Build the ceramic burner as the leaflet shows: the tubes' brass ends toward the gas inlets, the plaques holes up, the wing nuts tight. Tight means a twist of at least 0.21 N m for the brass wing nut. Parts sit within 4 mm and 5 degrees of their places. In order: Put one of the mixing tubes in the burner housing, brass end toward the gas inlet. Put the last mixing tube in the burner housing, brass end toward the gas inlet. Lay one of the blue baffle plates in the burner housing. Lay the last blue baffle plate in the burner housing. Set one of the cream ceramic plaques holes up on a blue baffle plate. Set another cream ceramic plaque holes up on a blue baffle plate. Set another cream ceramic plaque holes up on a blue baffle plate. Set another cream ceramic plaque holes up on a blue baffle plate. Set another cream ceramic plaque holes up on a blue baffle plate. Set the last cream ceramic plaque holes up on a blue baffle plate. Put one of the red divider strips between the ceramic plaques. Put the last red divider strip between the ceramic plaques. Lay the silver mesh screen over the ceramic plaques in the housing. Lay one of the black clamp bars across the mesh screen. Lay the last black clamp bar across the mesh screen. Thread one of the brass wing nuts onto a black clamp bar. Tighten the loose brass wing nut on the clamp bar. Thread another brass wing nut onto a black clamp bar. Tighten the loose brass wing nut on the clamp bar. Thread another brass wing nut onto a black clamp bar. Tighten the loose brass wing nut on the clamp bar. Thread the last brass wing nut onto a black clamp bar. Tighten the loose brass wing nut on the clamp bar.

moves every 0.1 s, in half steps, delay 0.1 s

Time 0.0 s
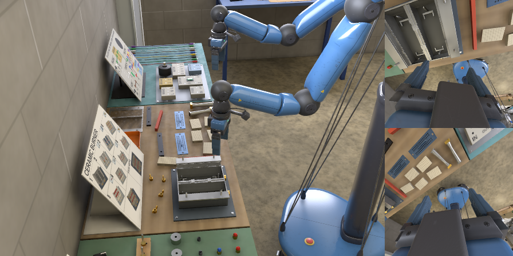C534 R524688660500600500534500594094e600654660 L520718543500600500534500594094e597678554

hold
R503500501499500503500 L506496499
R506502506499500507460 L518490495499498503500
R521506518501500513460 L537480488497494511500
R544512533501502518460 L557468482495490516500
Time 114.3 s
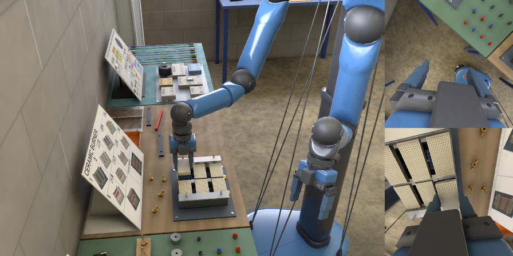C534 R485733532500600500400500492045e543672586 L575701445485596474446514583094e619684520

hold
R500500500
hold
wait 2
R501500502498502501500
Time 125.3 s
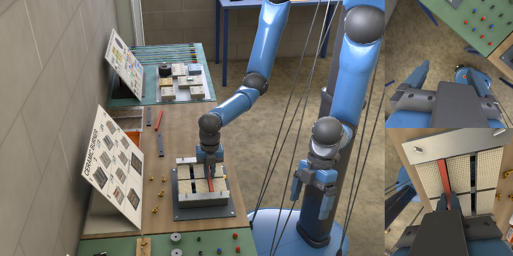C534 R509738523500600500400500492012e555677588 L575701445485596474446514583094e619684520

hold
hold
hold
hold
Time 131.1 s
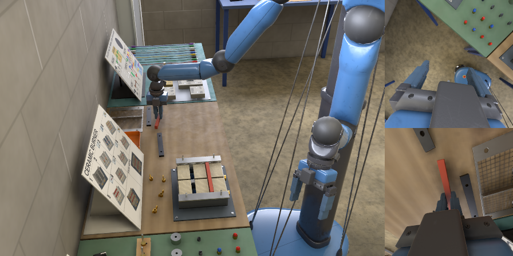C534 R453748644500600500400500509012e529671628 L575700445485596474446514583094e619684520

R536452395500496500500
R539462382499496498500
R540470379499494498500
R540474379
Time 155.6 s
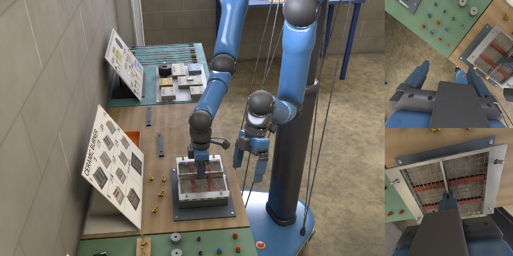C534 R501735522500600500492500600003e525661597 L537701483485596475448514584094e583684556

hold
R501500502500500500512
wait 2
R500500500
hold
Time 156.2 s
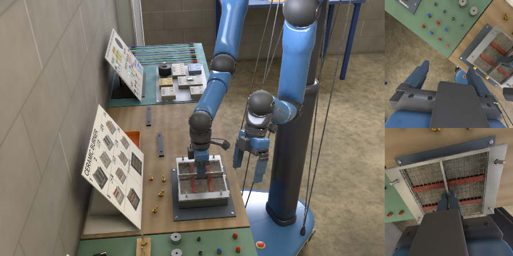C534 R501735522500600500492500600015e525661597 L537701483485596475448514584094e583684556

hold
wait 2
R500484500 L504500500500498500500
R499466503500502500523 L511500499501496502500
R494440515500508500500
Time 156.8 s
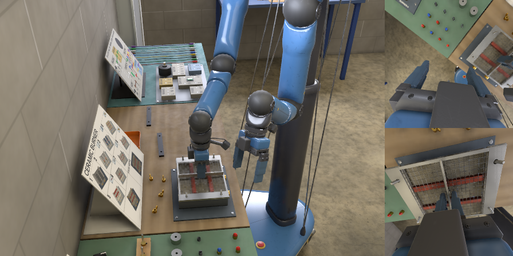C534 R501734522500600500492500600015e525661597 L537701483485596475448514584094e583684556

R487422530502516499500
R471434559502524499500
R457458591500532500500
R450486608500536500500
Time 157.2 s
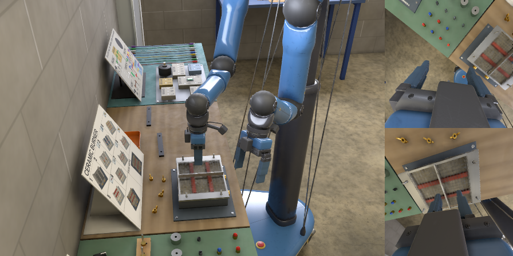C534 R498720529500600500503500600038e525667604 L538701482484596475447513584094e583684557

R448506612502536499500
R448518612502534499500
R448522612502536499500
R449524611503536501500
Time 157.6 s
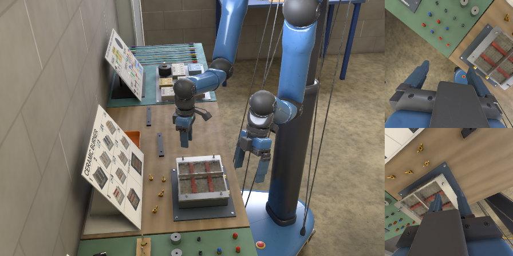C534 R487719553500600499530501595038e524676622 L538701483484596475447513584094e583684557

R448524609501536502500
R448524612501536502500
R449524611502536499500
R448524609502536499500
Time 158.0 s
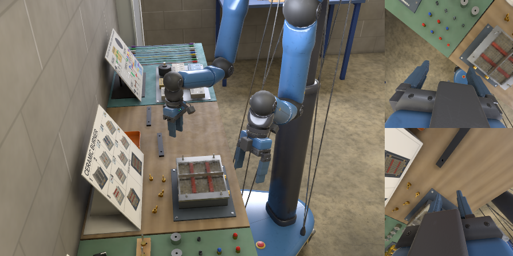C534 R475724578500600499555501583038e527681637 L538701483484596475447513584094e583684557

R448524609501534502500
R449524611501534502500
R448522609503536501500
R447522610503536501500
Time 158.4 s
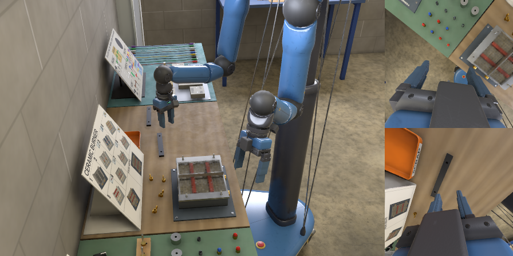C534 R464730602501600499575500566038e530683647 L538701483484596475447513584094e583684557

R448524612501536502500
R449524611501536502500
R448524609502536499500
R447526610502536499500
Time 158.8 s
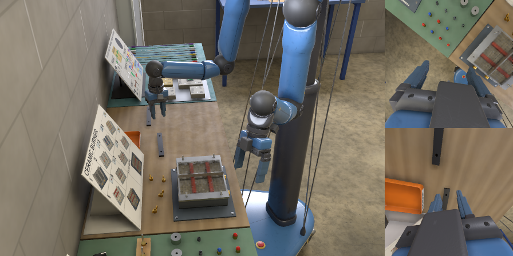C534 R453735627500600499591500542038e529683651 L538701483484596475447513584094e583684557

R448530607503534501500
R453534597503530501500
R460538584501526502500
R474536556501518502500
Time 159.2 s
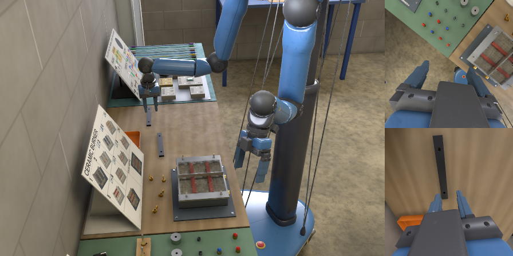C534 R442741650501600499598499518038e522682654 L538701483484596475447513584094e583684557

R485528527501510502500
R494514510
hold
R500500500
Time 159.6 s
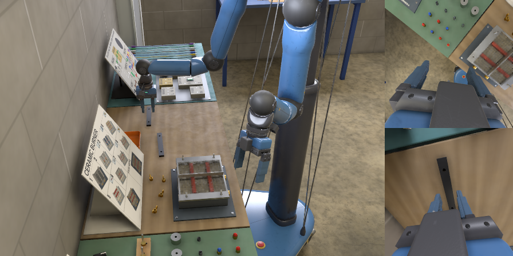C534 R439747658500600499600500508038e518681656 L538701483484596475447513584094e583684557

hold
hold
hold
R501508497
R501518497502500499500
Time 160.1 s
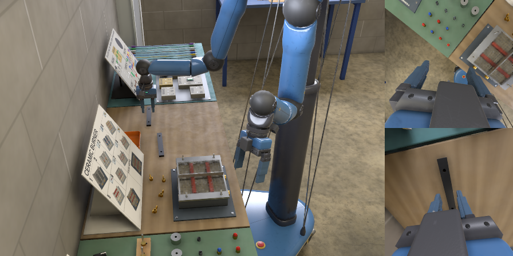C534 R439748658500600499600500508038e518681656 L538701483484596475447513584094e583684557

R499526498
R499528498
R500522500
R500512500
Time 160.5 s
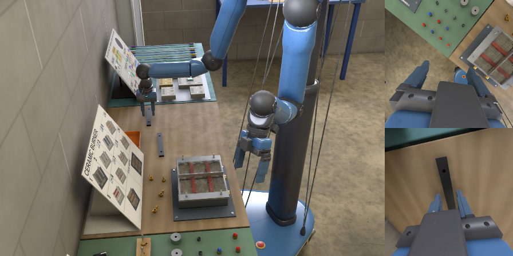C534 R438753657501600500600499508038e517681656 L538701483484596475447513584094e583684557

R500506500
hold
hold
hold
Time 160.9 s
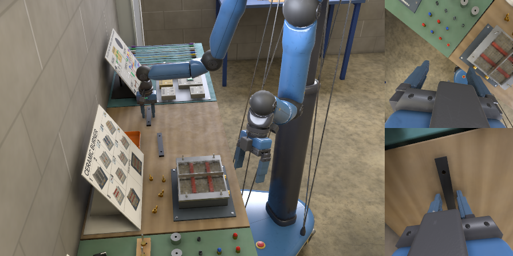C534 R438755657501600500600499508038e517681656 L538701483484596475447513584094e583684557

R500498500500500500462
hold
hold
hold
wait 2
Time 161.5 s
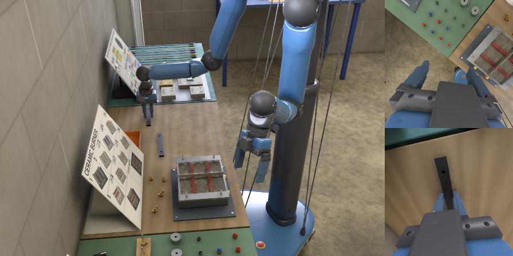C534 R438755657501600500600499508021e517681656 L538701483484596475447513584094e583684557

hold
hold
R503492501
R503478501
R507462487501494502500
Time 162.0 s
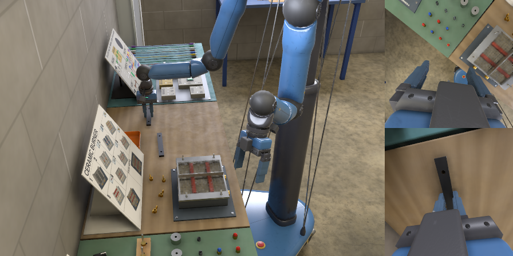C534 R439753657501600500600499508021e517681656 L538701483484596475447513584094e583684557

R519446464500486500500
R534444438500476500500
R548456414500466500500
R556468400499460498500
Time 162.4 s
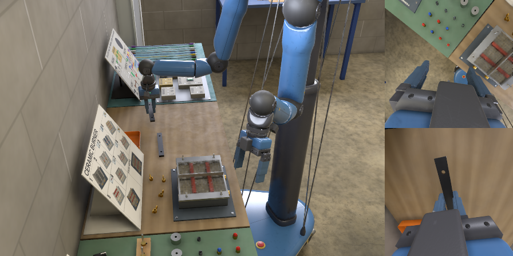C534 R444742647499600501597500522021e523682654 L538701483484596475447513584094e583684557

R559474396499456498500
R557478397499456498500
R557480397497456499500
R559480396497456499500
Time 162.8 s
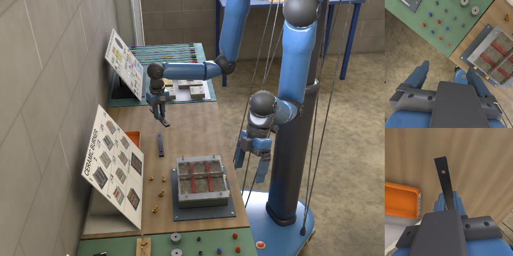C534 R458736622500600501583500556021e532684651 L538701483484596475447513584094e583684557

R559480396500456500500
R559480396500458500500
R558480394497458499500
R558480394497456499500
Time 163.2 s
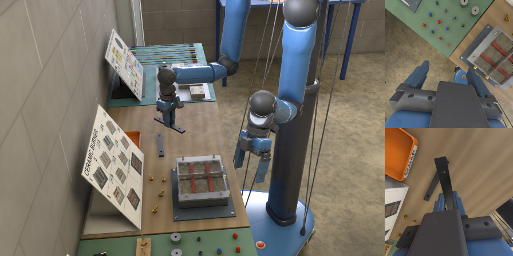C534 R470733602499600501563500577021e534684649 L538701483484596475447513584094e583684557

R558480394499456498500
R558480394499456498500
R559480396499456498500
R558480394499456498500
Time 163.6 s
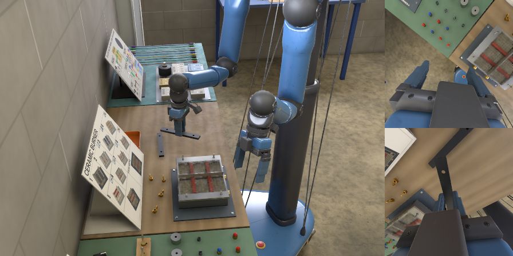C534 R482728578499600500534500594021e532683642 L538701483484596475447513584094e583684557

R558482394499458498500
R557488397498460501500
R553498406498462501500
R541508429499472498500
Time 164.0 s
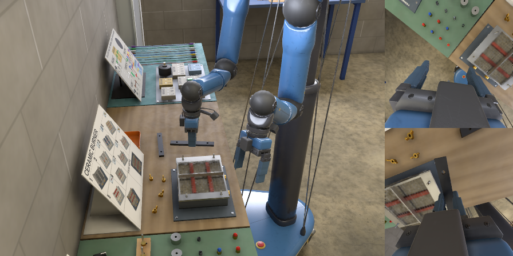C534 R495725556499600500503500600021e529679629 L538701483484596475447513584094e583684557

R522514461499484498500
R508514482
R502508492498498501500
hold
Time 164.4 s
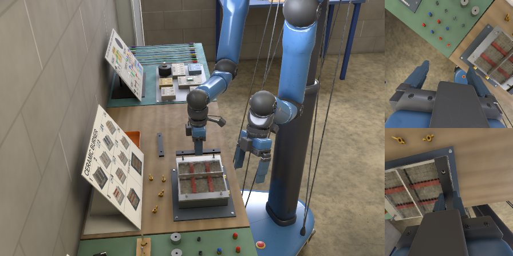C534 R499728548500600500493500600021e529677622 L538701482484596475447513584094e583684557

hold
hold
hold
hold
hold
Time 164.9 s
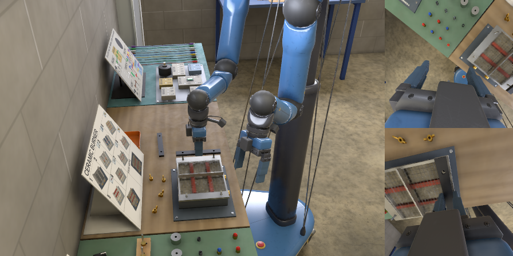C534 R499728548499600500492500600021e529677622 L538701483484596475447513584094e583684557

R500500500
R501502502501498497500
R501506502
R500508500
R502510499
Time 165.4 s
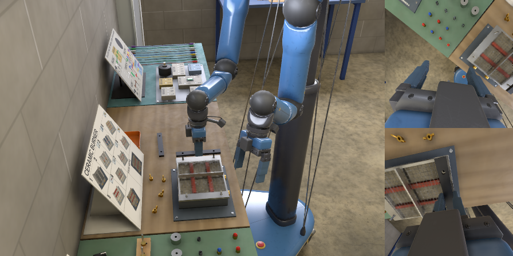C534 R499729548501600500491500600021e529677622 L538701483484596475447513584094e583684557

R502508499
R501508502
R501510502
R500510500
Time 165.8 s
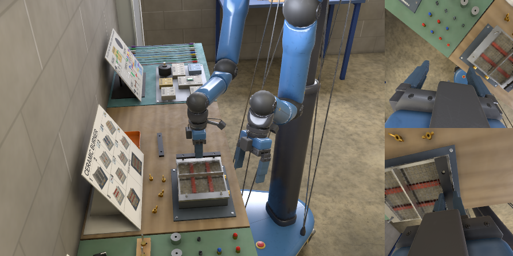C534 R499731548501600500491500600021e529677622 L538701483484596475447513584094e583684557

R500508500
R500508500
R500510500
R500506500
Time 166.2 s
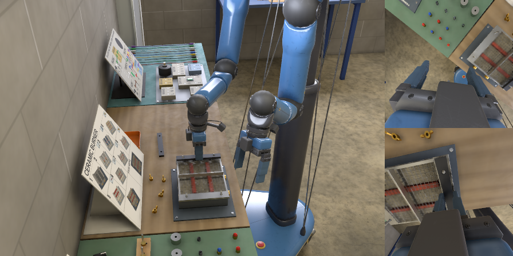C534 R499734548501600500491500600021e529677622 L538701483484596475447513584094e583684557

R500506500
hold
R500500500500500500500
hold
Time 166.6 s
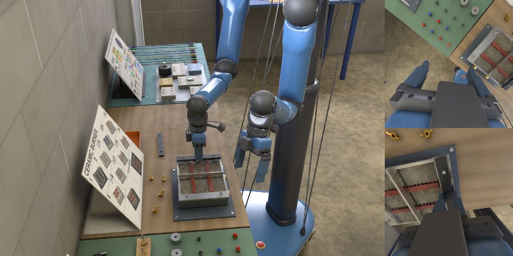C534 R499734548501600500491500600021e529677621 L538701483484596475447513584094e583684557

hold
hold
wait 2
R500500500500500500510
R500500500500500500508
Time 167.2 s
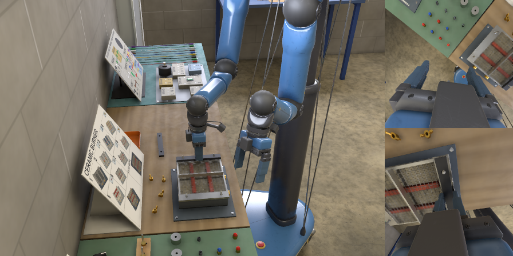C534 R499734548501600500491500600021e529677622 L538701483484596475447513584094e583684557

hold
hold
hold
hold
R500484500 L492504511500498500460
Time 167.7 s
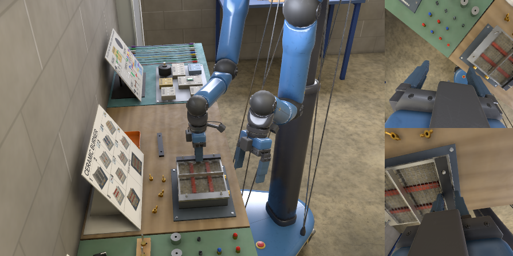C534 R499734548501600500491500600029e529677622 L538701483484596475447513584094e583684557

R497468504500504500500 L482508526503496501460
R482454526499510503500 L467516548505490502460
R465444552498516505500 L453522567505482502500
R450446574497524506500 L442528585508478502460
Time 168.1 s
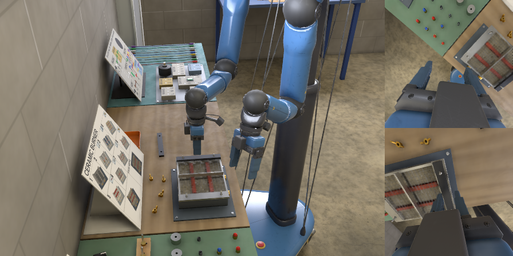C534 R495725553499600499499501600029e529678626 L531704492486596477440510579065e586684560

R440456589493532508500 L435530593509476504473
R434466596494536510500 L432532595511474503500
R434470599497538511500 L432534595511474503500
R433470597497536511500 L433534593511474503500
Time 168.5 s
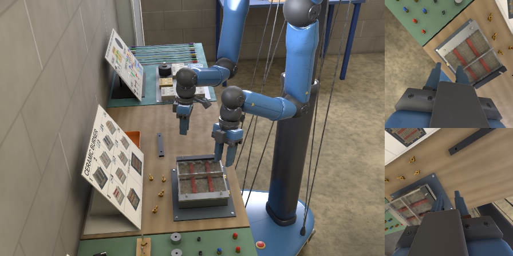C534 R482716574491600496524506597029e531682638 L516711514489597480425505566038e589684558

R431470598499536510500 L433534593511474503500
R432472600500538509500 L434534594510474501500
R433472602501538511500 L432532595510472501500
R434470603501536511500 L432532595512472500500
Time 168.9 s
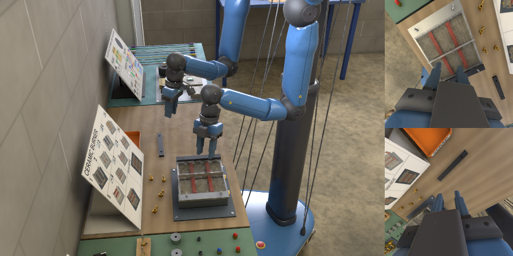C534 R469710593484599497547510588029e532683644 L504718532491598484414501552038e585684555

R438472606500536509500 L432532595512474500500
R446474608500538509500 L432532595510474501500
R455476612500538509500 L432532595510472501500
R469480618500536509500 L430532596509472500500
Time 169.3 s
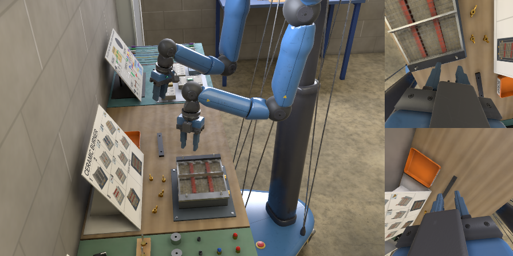C534 R455703620477597503571515569029e532684650 L487727556494599490405498530038e568683556

R484484623500536509500 L432532595509474500500
R498488625500538509500 L432532595509472500500
R512490624500538509500 L432532595509472500500
R524494622499536510500 L431534594509474500500
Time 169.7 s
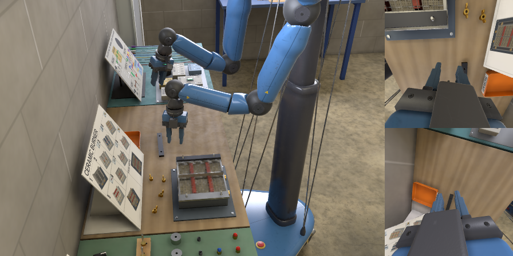C534 R454701643473596508585520550029e536684653 L474733574497600493401498511038e556680560

R532498619499536510500 L433538593509474500500
R537500619499538507500 L441540583508476498500
R538500618497536504500 L448542568506480499500
R540500617496536500500 L464536543504486500500
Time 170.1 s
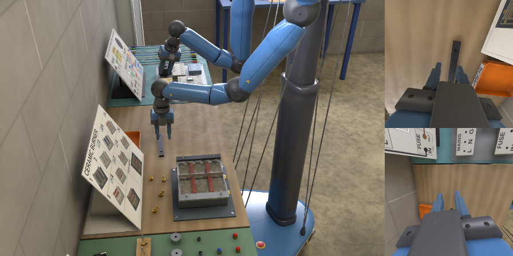C534 R461700670471595514594526524029e547684655 L461743594500600498400500493038e537672569

R541500615495536498500 L483526519504492500500
R539500607495532498500 L492514507
R535500595496526500500
R526500568498518501500 L499498498501500502500
